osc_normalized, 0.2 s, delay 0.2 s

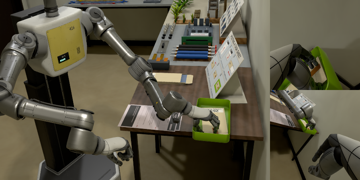R 711 -309 146, 10 22 -97, 40 88 24, 5, tips 16 35 134, 17 66 135, 7 47 80, -11 44 71. L 830 165 32, 17 27 -95, -88 -40 -27, 48, tips 13 -19 134, 25 -83 135, 7 -83 135, -12 -83 131. Base. Camera 1381 -1013 1000, -55 67 -49, 79 60 -7

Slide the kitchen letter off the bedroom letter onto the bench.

[0.000, 0.000, 0.000, 0.000, 0.000, 0.000, 0.90, 0.000, 0.000, 0.000, 0.000, 0.000, 0.000, 0.000, 0.000, 0.000, 0.000, 0.000, 0.000, -0.039, -0.019, 0.192, 0.000, 0.000, 0.000, 0.08, 0.000, 0.000, 0.000, 0.000, 0.000, 0.000, 0.000, 0.000, 0.000, 0.000, 0.000, 0.000, 0.000, 0.000, 0.000]
